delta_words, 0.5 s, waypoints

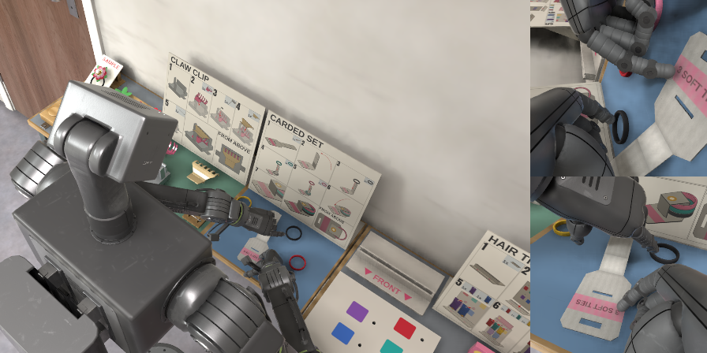R 62 1258 664, -50 84 23, 56 11 82, 38, tips 13 4 104, 13 74 105, 5 36 63, -8 34 56, -18 33 50. L 89 1244 771, 28 83 49, -91 6 41, 61, tips 12 11 103, 13 -89 104, 5 -36 62, -8 -34 56, -18 -33 50. Base. Camera 1275, 6 79 60, 100 -7 0

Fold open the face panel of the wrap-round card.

R down 4 near 1 tipnear 1 open 1i499501500m500501500r500500500l500500500 L left 11 up 9 near 1 tipnear 17 ccw 17 tipright 4 open 1t500500500i500501501m500499499r500500500l501501500 B500500500
